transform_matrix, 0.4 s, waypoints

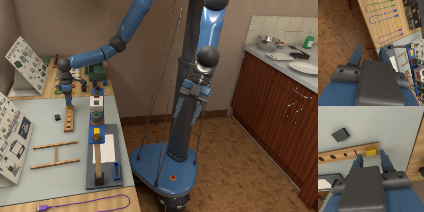R 562 -338 61, 0 0 -100, -51 -86 0, 52. L 541 465 363, 56 14 -81, 47 -87 18, 51. Base. Camera 1109 850 813, -64 -57 -52, -70 71 8
right matrix: 0.861 -0.509 -0.002 0.562 -0.509 -0.861 0.000 -0.338 -0.002 0.002 -1.000 0.061; gripper: 0.052
left matrix: 0.682 0.466 0.564 0.541 0.479 -0.867 0.137 0.465 0.553 0.177 -0.814 0.363; gripper: 0.051
base: 0.000 0.000 0.000

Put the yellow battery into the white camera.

right matrix: 0.861 -0.509 -0.001 0.563 -0.509 -0.861 -0.001 -0.338 -0.001 0.001 -1.000 0.041
left matrix: 0.682 0.466 0.564 0.540 0.479 -0.867 0.136 0.465 0.553 0.177 -0.814 0.364
base: 0.000 0.000 -0.001
